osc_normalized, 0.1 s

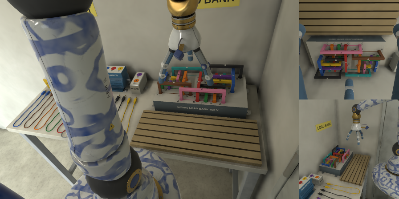R 405 -100 279, 0 -1 -100, 51 86 0, 142, tips 0 -82 147, 71 41 147, -71 41 147. Base. Camera -96 -185 645, 68 31 -67, 27 -95 -17

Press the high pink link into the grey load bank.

done
